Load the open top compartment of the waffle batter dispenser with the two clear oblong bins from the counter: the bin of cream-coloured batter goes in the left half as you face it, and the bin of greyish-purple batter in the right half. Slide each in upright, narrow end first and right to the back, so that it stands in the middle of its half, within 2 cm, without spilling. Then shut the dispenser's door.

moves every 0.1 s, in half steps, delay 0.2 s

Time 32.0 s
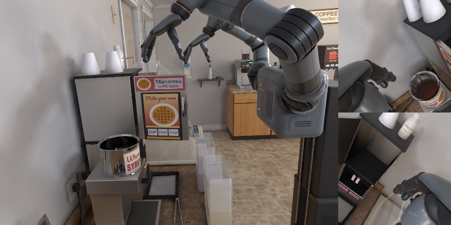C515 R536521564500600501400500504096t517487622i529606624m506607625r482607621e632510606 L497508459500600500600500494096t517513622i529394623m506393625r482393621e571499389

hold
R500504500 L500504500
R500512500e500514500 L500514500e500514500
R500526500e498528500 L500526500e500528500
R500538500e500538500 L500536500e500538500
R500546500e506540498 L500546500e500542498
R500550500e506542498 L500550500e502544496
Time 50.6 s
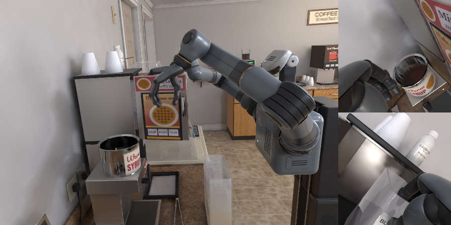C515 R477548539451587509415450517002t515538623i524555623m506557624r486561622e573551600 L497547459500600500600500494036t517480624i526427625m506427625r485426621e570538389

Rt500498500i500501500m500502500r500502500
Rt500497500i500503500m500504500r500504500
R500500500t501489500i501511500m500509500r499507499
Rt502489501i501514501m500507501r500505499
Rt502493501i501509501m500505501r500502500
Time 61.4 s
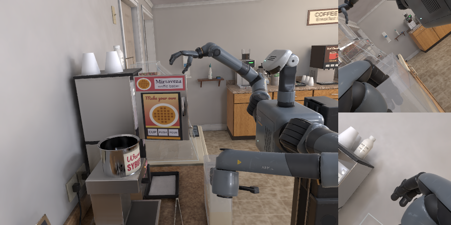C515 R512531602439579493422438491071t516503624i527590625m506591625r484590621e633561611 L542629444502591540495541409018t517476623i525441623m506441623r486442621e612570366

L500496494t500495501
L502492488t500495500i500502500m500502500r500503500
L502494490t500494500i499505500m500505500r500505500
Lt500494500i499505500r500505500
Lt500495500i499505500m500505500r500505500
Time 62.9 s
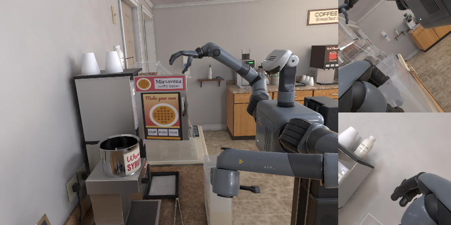C515 R512531602439579492422438490071t516503624i527590625m506591625r484590621e633561611 L542628442502592539495539408000t516464623i524448623m506448623r487448622e614570366

Li499515493m500507496
L500498500
L500492502
L500486506
L500478510506500500500
L502474512
L504472510
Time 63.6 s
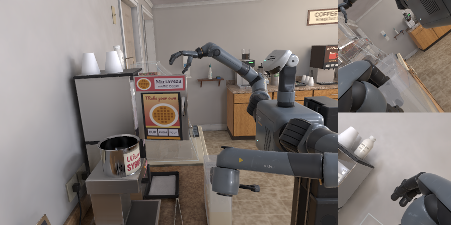C515 R511531601439579493422438490071t516503624i527590625m506591625r484590621e633561611 L542627442502592539495539408000t516464623i524448623m506448623r487448622e613570366

L504472508508500500500e508512500
L504470508
L504462506t507462481i499513494r501509496
L502462506514500500500
L504468508t508462481i499512495m500506496r501511495
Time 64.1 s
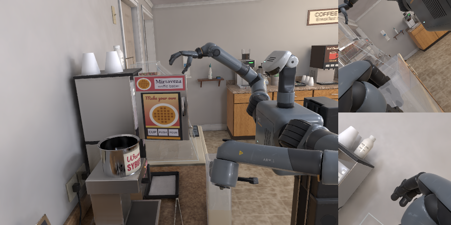C515 R511531602439579493422439490071t516503624i527590625m506591625r484590621e632562611 L542622445502592538495538408001t515466624i524449623m506448623r487447622e614571366

L504472510
L504474508
L504474508
L504472508t508461481i499512495m500505497
L502472506512500500500
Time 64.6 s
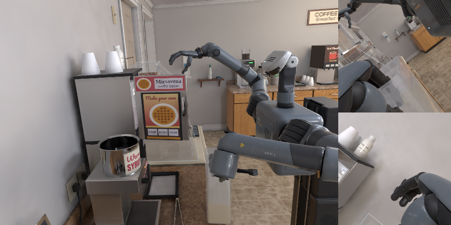C515 R511531602439579493422438490071t516503624i527590625m506591625r484590621e632562611 L542617448502592540495540408001t515467624i524449623m506449623r487448622e614571366

L502472506
L504474508
L504476508
L504482504
Lt509461481i499511496m500504498r501510494
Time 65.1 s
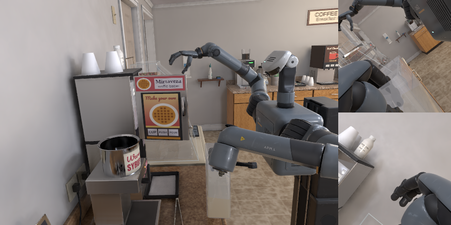C515 R511531602439579493422438490071t516503624i527590625m506591625r484590621e632562611 L542612450502591540495541409001t515467624i524449623m506449623r487448622e613571366

hold
hold
L502490498514500500500
L504486498
L504476500512498500500
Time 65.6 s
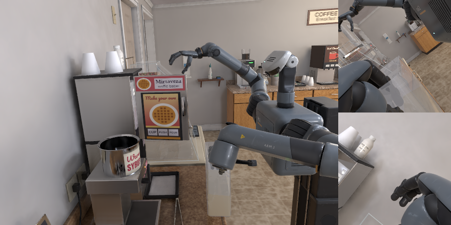C515 R511531602439579493422438490071t516503624i527590625m506591625r484590621e632562611 L542611451502591541495541409002t516467624i524448623m506449623r487448622e613571366

L504462502512498500500
L504448506512496498500
L506436512512492498500e510514500
L508424516510488500500e510518500
L508412520510486500500e506514500
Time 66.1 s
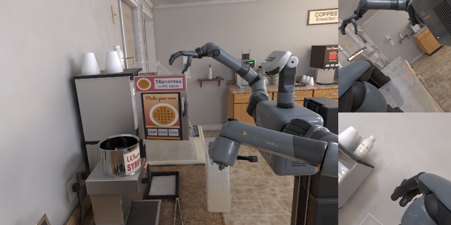C515 R511531602439579493422438490071t516503624i527590625m506591625r484590621e632561611 L542604452502590543498543410002t516468624i524448623m506449623r487448622e615572366

Re498506502 L508404520510486500500e500508500
L508400520510484500500e496500502
L507400522512484500500e490498502
Re498500500 L509400524512484502500t509460480i499511496m500503499r501511494e488492500
Re500500498 L513402526512482502500e486486500
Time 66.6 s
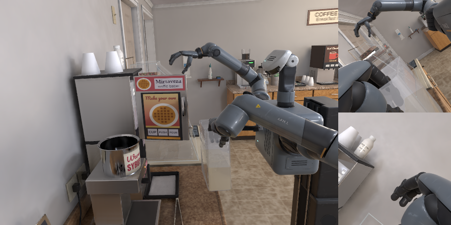C515 R511531602439579493422438491071t516503624i527590625m506591625r484590621e632562612 L543581458496591542510542410003t516468624i524448623m506449623r487448622e614571366

Re500498498 L515402528510480502500e484482502
Re500498498 L517402530510480502500e482476502
L517404532512482502500e480472506
L517406536512480502500e478466509
L515406540512478504500e476460513
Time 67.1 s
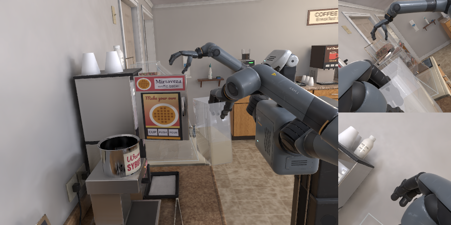C515 R511531602439579493422438490071t516503624i527590625m506591625r484590621e633561612 L547556466490591541525542413003t516468624i524447624m506449624r487449621e608563367

L515410546512476504500e474454517
L513410550512474504500e471446523
L509418558510470504500e467440531
L500432564510468506500
L494446568512466508500
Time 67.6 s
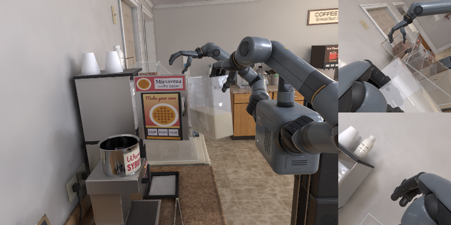C515 R511531602439579493422438490071t516503624i527590625m506591625r484590621e632562612 L550534480482591538544542420003t517468624i524447624m506449624r487449621e599547373

L484460566512466506500
L474478563510466508500
L467492557508466508500
L461504553508466508500
L457510547508466508500
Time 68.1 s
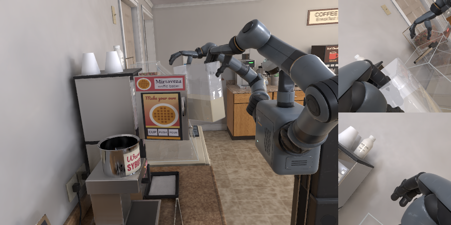C515 R511531602439579493422438491071t516503624i527590625m506591625r484590621e632562612 L545527499471591530566542438003t517468624i524447624m506449624r487449621e589529387

L455514541508466510500t508459480m500501499r501511493
L455514537508466510500
L459512529506466510500
L461508523504466510500e470476561
L466506517504466510500e469484559
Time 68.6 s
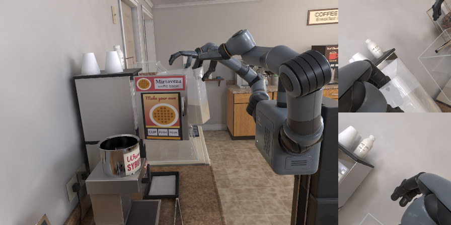C515 R511531602439579493422438491071t516503624i527590625m506591625r484590621e632562612 L531534512464591521583541461003t517468624i524447624m506449623r487450621e582519403

L470504513504466510500e477484559
L474502509504468512500e489484556
L480498508502472512500e497484552
L486496504502476510500e501486546
L490494502502480510500t505460481i498519491m500506496r500504498e503490538
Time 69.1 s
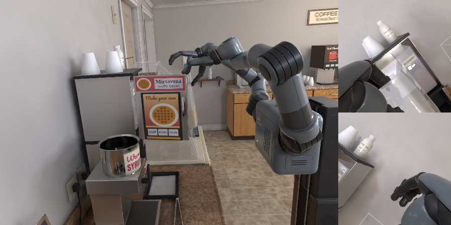C515 R511532602439579493422439491071t516503624i527590625m506591625r484590621e632562612 L521540517460591509591540488003t517468624i524447624m506449623r487450621e576515418

L494494500502486512500
L498492500500490512500
Lt507460481i499514494m500504497r500506497
hold
Lt508460481r501509496
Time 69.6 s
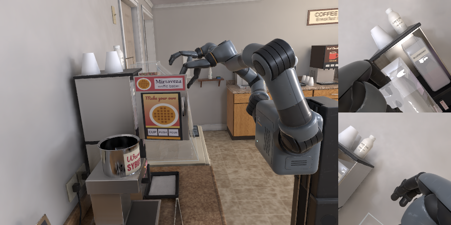C515 R511531602439579493422439491071t516503624i527590625m506591625r484590621e632562612 L517542518459591503591540502002t514468624i524450622m506449623r487447622e575514425

L508486498498500514500
L506486498496500516500
hold
Lt509460480i499513494m500505497r501510495
hold
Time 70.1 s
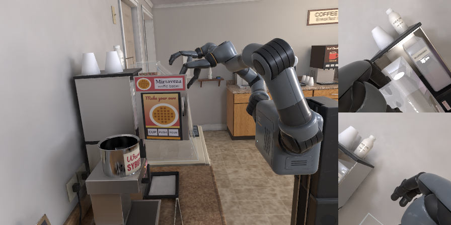C515 R511531602439579493422438490071t516503624i527590625m506591625r484590621e632562612 L517542518457590501591543501002t514468624i524450622m506449623r487447622e575513425

hold
L510486496
L510484496498500512500
L510484496
L508486498498500512500
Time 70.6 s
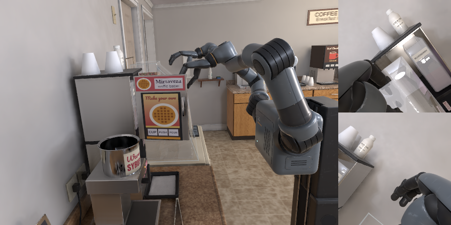C515 R511531602439579492422439491071t516503624i527590625m506591625r484590621e632562612 L517542517457590501590543501002t515469624i524450622m506449623r487448622e576513425

hold
L508486500500500512500t509459480i499512495
L506486500
L502482502500498512500
L496480504
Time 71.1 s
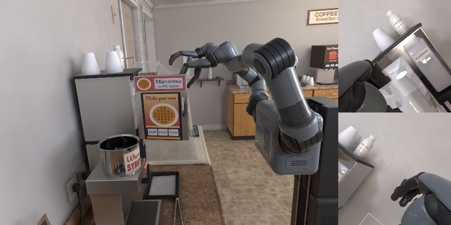C515 R511531602439579492422439491071t516503624i527590625m506591625r484590621e632562612 L518541517456590500590544501002t515469624i524450622m506449623r487448622e576513425

L492476508500496512500
L488476508
L484478508500498510500
L478482505502498510500
L472486503
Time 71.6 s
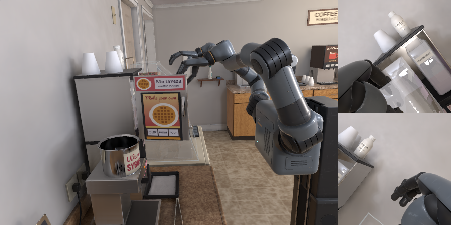C515 R511531602439579493422438491071t516503624i527590625m506591625r484590621e632562612 L514539519456590499590544503002t515469624i524450622m506449623r487448622e574513429

L468488501t510459480i499512495r501510494e490502512
L464488499e490504512
L466488501e490504512
L470496501e490506510
L474506499500500514500e490506506
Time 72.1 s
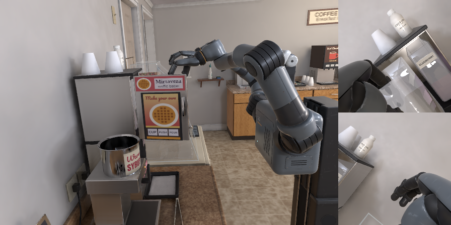C515 R511532602439579493422439491071t516503624i527590625m506591625r484590621e632562612 L503539520457590499590543504002t516469624i524450622m506450623r487449621e570515432

L474514499e488506506
L474514499500500514500e488506506
L464508501500500516500e486508510
L456502501500500518500i499512495m500503498e484510512
L450502501500500516500e482512512
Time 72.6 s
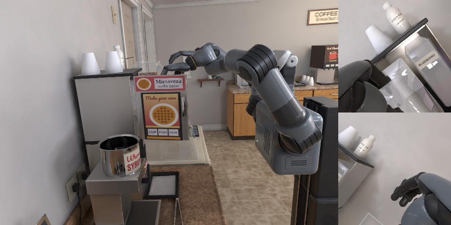C515 R511531602439579493422438491071t516503624i527590625m506591625r484590621e632562612 L494545521454589499589546504003t516469624i524450623m506450623r487449621e566518433

L452500501500502514500e484510514
L454500501e484512514
L456500499500500512500e484512514
L464500499e486510514
L472498499e490508510
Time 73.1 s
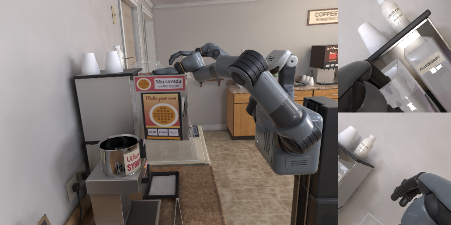C515 R511532602439579493422439491071t516503624i527590625m506591625r484590621e632562612 L479548522451587499587549504002t517469624i524450623m506450622r487450620e560522437

L486496500e494504506
Le498502502
L500496496
hold
L504492498500500510500
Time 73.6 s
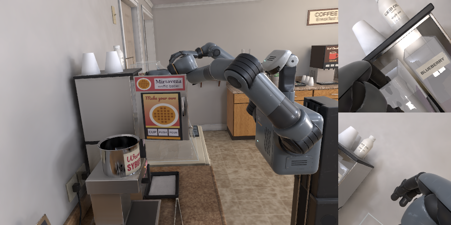C515 R511531602439579493422438491071t516503624i527590625m506591625r484590621e632562612 L474548522450587499587550504002t517469624i524450623m506450622r487450620e559523438

hold
hold
hold
L502498498500500500500t507461483i499510496m500502499r500507496
Lt503482495i500505499m500501500r500503498
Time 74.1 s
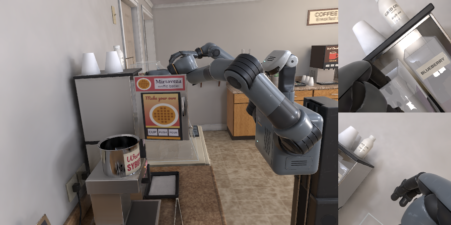C515 R511531602439579492422438491071t516503624i527590625m506591625r484590621e632562612 L474548522450586499586550503002t517469624i524449623m506450622r487450620e559523438

Lt500501500i500499500m500500499r500501500
Lt500502500m500499500r500499500
Lt500502499i500499499m500498499r500499500
L504500500t500501500i500498500m500498500r500498499
Lt500503499i500496500m500496500r500496500
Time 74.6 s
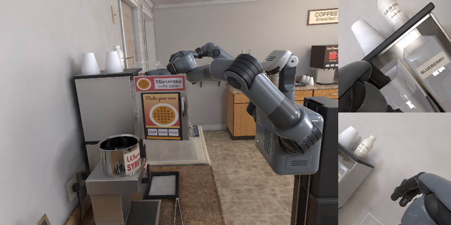C515 R511531602439579492422438490071t516503624i527590625m506591625r484590621e632562612 L474548522451587499587549503006t516471624i524448623m506448623r487448621e558523438

L502502500500500500500t500506499i501487501m500488501r499486500
Lt500504500i501485502m500487502r499488500
Lt500501500i501489502m500489502r499490500
Li500496501r500495500
hold
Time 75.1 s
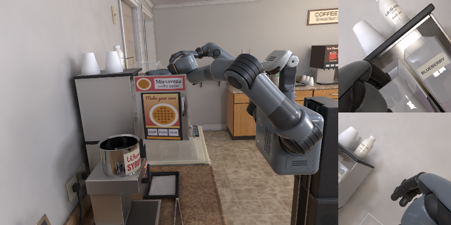C515 R512531602439579493422438490071t516503624i527590625m506591625r484590621e632562612 L474548522450587499586550504025t516476624i525434624m506436624r486436621e559523438

hold
L500488500t500505500i501494500m500494500r499494500
L500474498502500498500t500510500i501489500m500488500r499489500
L508454496502500500500t500515500i501484500m500484500r499487501
L520438494500498504500t500517500i502483500m500483500r499485501
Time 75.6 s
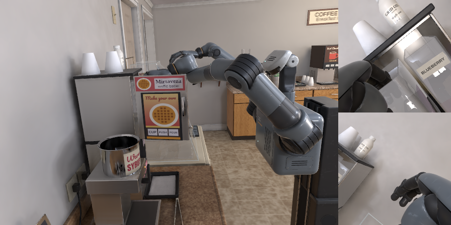C515 R512531602439579493422438491071t516503624i527590625m506591625r484590621e632562612 L474547522450587499587550504031t516477624i526429625m506430624r485429621e559523439

L550450485498496510500r499488500e534474485
L583478476496494518500e545466465
L585512476495490524500e539474469
L564540482497486526500e524484489
L530568491495484528500r500499500e506496514
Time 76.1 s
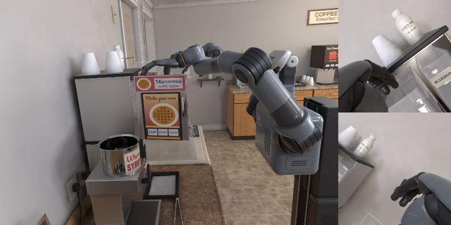C515 R512531602439579492422438490071t516503624i527590625m506591625r484590621e632562612 L486536518442581496581558506068t516496624i527410625m506411624r484411621e567517433

L500586500493484528500e489506540
L472572505495488522500e479514543
L450544505498492512500e473518535
L438520500e473520523
L438508498500498502500e476520517
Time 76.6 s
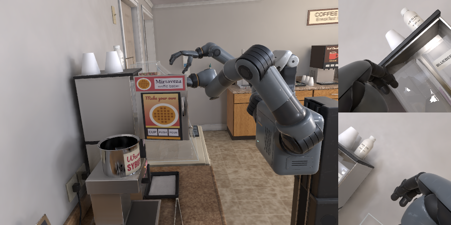C515 R511531602439579492422438491071t516503624i527590625m506591625r484590621e632562612 L488553517426565485564576513069t516496624i527410625m506410624r484410621e564519441

L434508498500500500500e476520513
L430508500i501495500e476520513
L436508500i501493499e480518512
L448506501i501492499
L462502499i501491499
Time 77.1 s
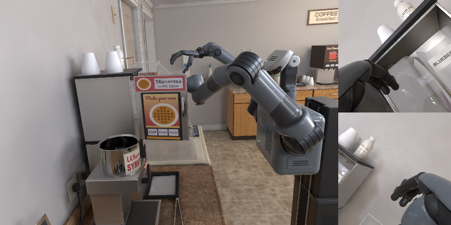C515 R512531602439579493422438490071t516503624i527590625m506591625r484590621e632562612 L473555517425564484563577513067t516496624i527415625m506410624r484410621e559524445

L472500497i501492500
L482500496i501492500
Li501492500
L492500498i501492499
hold
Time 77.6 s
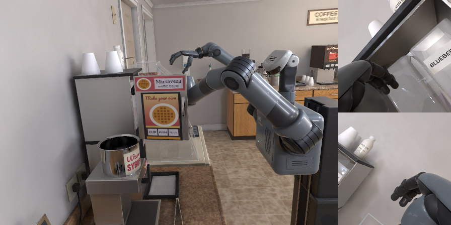C515 R512531602439579493422438490071t516503624i527590625m506591625r484590621e632562612 L466555518425564484563577513069t516496624i527411625m506410624r484410621e556526446

hold
Li500495499
hold
L510500498i500496500
L530500497i500497500
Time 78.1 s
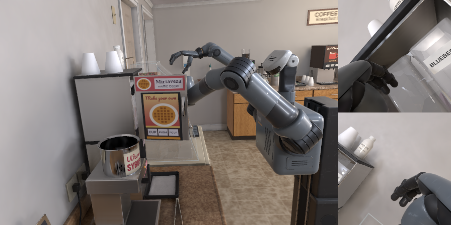C515 R512531602439579492422438490071t516503624i527590625m506591625r484590621e632562612 L465555518425564484563577513070t516496624i528408624m506410624r484410621e556526446

L558494497i500502500e524476485
L582484496500502498500i500505500e535468477
L588462498498510494500e541466463
L580436504496518490500i500503500e543468451
L566416502496524486500e543472441
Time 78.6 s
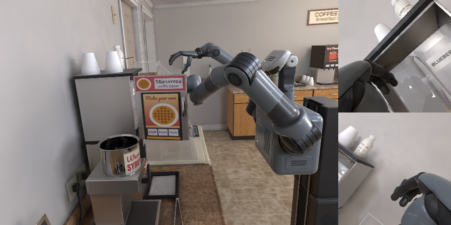C515 R511531602439579492422438490071t516503624i527590625m506591625r484590621e632562612 L479553517425565486564576512070t516496624i528408624m506410624r484410621e563520440

L554408495496526484500e542478435
L546404481496526486500e538488431
L541404467496528486500e534496425
L537410451498530484500e532506417
L532418435498532484500e530516413
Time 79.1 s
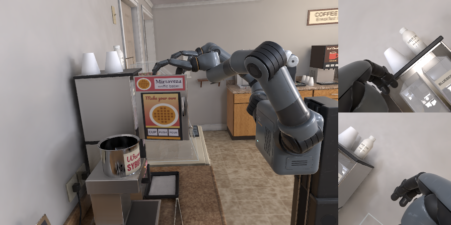C515 R512531602439579492422438491071t516503624i527590625m506591625r484590621e632562612 L495530516432573500573568493069t516496624i528410624m506410624r484410621e574515422

L528438421498532486500e528528407
L524462411498534486500e526538405
L520496406498534486500e526552403
L520526406498536486500e528562405
L522554417498536488500e532568413
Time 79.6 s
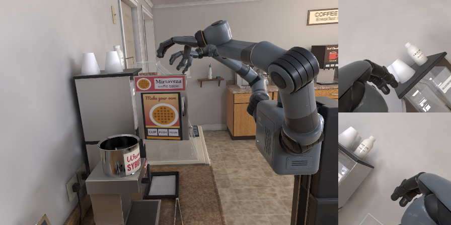C515 R512531602439579492422438490071t516503624i527590625m506591625r484590621e632562612 L504513496445582518575557468069t516496624i528410624m506410624r484410621e581524397

L524574431498532490500
L523584451496530490500
L523586469496528490500
L518572482498522492500
L512552490498516494500
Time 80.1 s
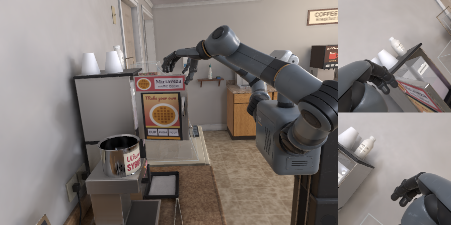C515 R512531601439579492422438490071t516503624i527590625m506591625r484590621e632562612 L510531477461587531567550444069t516496624i528410624m506410624r484410621e590542377

L506528496
L502510500
hold
L500500500
hold
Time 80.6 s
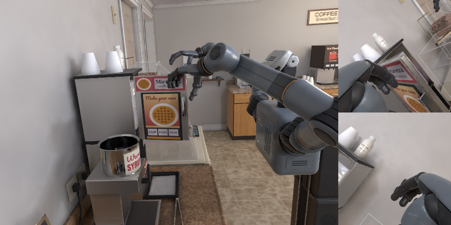C515 R512531602439579493422438490071t516503624i527590625m506591625r484590621e632562612 L513540475466588533562547438069t516496624i528410624m506410624r484410621e592545375

hold
hold
L496502500
hold
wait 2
L506502514
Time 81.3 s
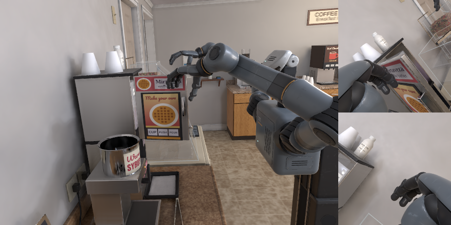C515 R512531602439579493422438490071t516503624i527590625m506591625r484590621e632562612 L512541475467588533563547438069t516496624i528410624m506410624r484410621e592545375

L509502530500498502500
L511500540502496502500
L511500542502496502500
L511502548502494502500e490476518
L511502554504492504500
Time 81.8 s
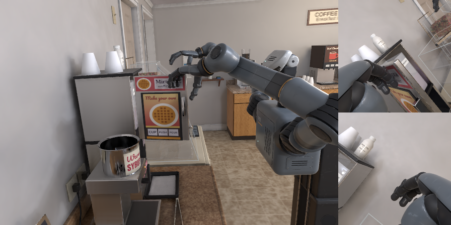C515 R512531602439579493422438490071t516503624i527590625m506591625r484590621e632562612 L514541481465588533563548439069t516496624i527410624m506410624r484410621e589542377

L512500562504490506500
L508502566506488506500
L502502574506486506500
L496504578506484508500
L490504582506484508500e458456565
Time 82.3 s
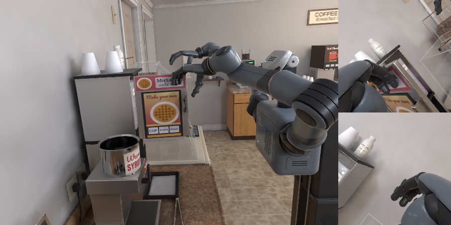C515 R512531602439579493422438490071t516503624i527590625m506591625r484590621e632562612 L516541498459585533567553447069t516496624i527410624m506410624r484410621e582533386

L484504582506484508500e458456575
L476502579506484510500e458464579
L468504575506484510500e458472583
L462504569506486508500e462480581
L456502563506486508500e466486581
